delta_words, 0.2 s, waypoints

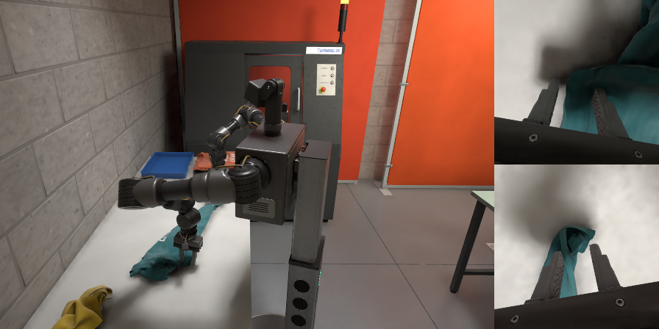R -150 842 1635, 0 100 0, 100 0 0, 34. L -241 918 1131, -8 100 2, -97 -8 22, 42. Base. Camera 934, 0 39 92, 100 -1 0

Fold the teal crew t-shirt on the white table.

R right 0 cw 1 L down 2 near 1 B500500500
